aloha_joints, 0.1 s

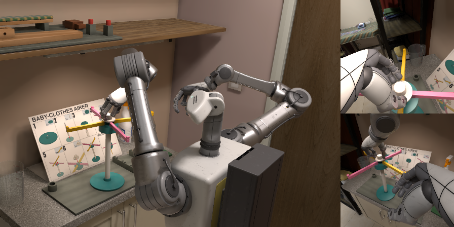R joints 89 129 -62 132 -40 55 -148, 331 -256 365, -6 58 -81, 99 10 0, 34, tips 15 26 134, 25 76 135, 7 76 136, -11 43 71. L joints 147 17 -122 71 -54 97 -25, 560 -58 333, 39 2 -92, 5 -100 0, 37, tips 14 -24 134, 26 -77 135, 7 -77 135, -11 -44 71. Torso joints 637. Base. Camera -482 1005 922, 53 -77 -36, -80 -59 8
[2.569, 0.298, -2.135, 1.240, -0.948, 1.691, -0.440, 0.36, 0.014, -0.024, 0.134, 0.026, -0.077, 0.135, 0.007, -0.077, 0.135, -0.011, -0.044, 0.071, 1.560, 2.254, -1.076, 2.308, -0.706, 0.953, -2.589, 0.32, 0.015, 0.026, 0.134, 0.025, 0.076, 0.135, 0.007, 0.076, 0.136, -0.011, 0.043, 0.071, 0.637, 0.000, 0.000, 0.000]

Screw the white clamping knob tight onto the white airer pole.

[2.574, 0.311, -2.126, 1.262, -0.964, 1.672, -0.456, 0.28, 0.015, -0.028, 0.134, 0.026, -0.072, 0.135, 0.007, -0.073, 0.135, -0.011, -0.043, 0.071, 1.559, 2.254, -1.077, 2.307, -0.705, 0.953, -2.590, 0.33, 0.014, 0.025, 0.134, 0.025, 0.076, 0.136, 0.007, 0.076, 0.136, -0.011, 0.043, 0.072, 0.637, 0.000, 0.000, 0.000]
